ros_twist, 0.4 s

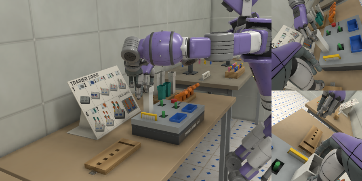R 532 155 212, 0 -1 -100, 33 94 -1, 45, tips 15 16 124, 24 76 125, 6 76 125, -10 43 56. L 531 366 243, 0 0 -100, -19 98 0, 20, tips 15 -29 124, 23 -64 126, 6 -64 125, -10 -40 66. Base. Camera 299 1413 563, 22 -94 -27, -98 -22 -4

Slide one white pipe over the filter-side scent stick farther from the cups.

right_twist: {linear: {x: 0.000, y: 0.000, z: 0.000}, angular: {x: 0.00, y: 0.00, z: 0.00}}
right_gripper: {position: 0.056}
right_thumb: {thumb_x: 0.000, thumb_y: -0.016, thumb_z: 0.000}
right_index: {index_x: 0.000, index_y: 0.011, index_z: 0.000}
right_middle: {middle_x: 0.000, middle_y: 0.012, middle_z: 0.000}
right_ring: {ring_x: 0.000, ring_y: -0.005, ring_z: 0.015}
left_twist: {linear: {x: 0.000, y: 0.000, z: 0.000}, angular: {x: 0.00, y: 0.00, z: 0.00}}
left_gripper: {position: 0.020}
left_thumb: {thumb_x: 0.000, thumb_y: 0.000, thumb_z: 0.000}
left_index: {index_x: 0.000, index_y: 0.000, index_z: 0.000}
left_middle: {middle_x: 0.000, middle_y: 0.000, middle_z: 0.000}
left_ring: {ring_x: 0.000, ring_y: 0.000, ring_z: 0.000}
cmd_vel: {linear: {x: 0.000, y: 0.000}, angular: {z: 0.000}}
